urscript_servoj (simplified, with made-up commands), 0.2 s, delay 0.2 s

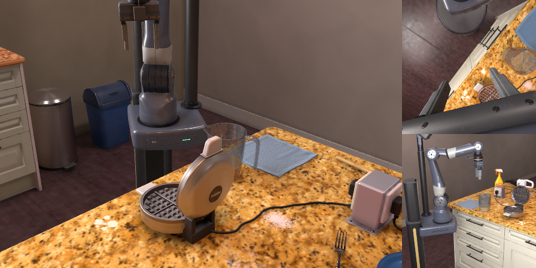R joints 17 -2 79 2 103 -13, 343 -79 376, 2 3 -100, 6 100 3, 74. Torso joints 542. Camera 1598 -188 682, -88 21 -43, 22 98 2
servoj([0.2983, -0.0346, 1.3721, 0.0336, 1.7920, -0.2254])
rq_move(83)
set_torso([0.542])

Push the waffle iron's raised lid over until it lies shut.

servoj([0.2183, 0.1292, 1.2684, 0.1249, 1.6482, 0.0588])
rq_move(116)
